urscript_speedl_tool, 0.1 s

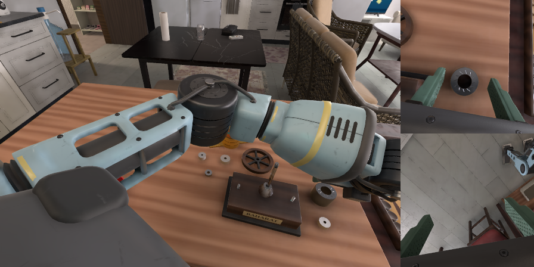R 335 238 -504, 0 100 0, -77 0 64, 110. L 332 409 274, 15 87 47, 95 -1 -30, 66. Base. Head 40 42. Camera 1290, 0 67 74, 100 0 0

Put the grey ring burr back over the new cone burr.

speedl(in_tool([0.000, 0.000, 0.000, 0.00, 0.00, 0.00]), a=5) # right
rq_move(0) # right
speedl(in_tool([-0.017, -0.003, 0.024, 0.00, 0.00, 0.00]), a=5) # left
rq_move(102) # left
set_base([0.000, 0.000, 0.00])
set_head([0.00, 0.00])
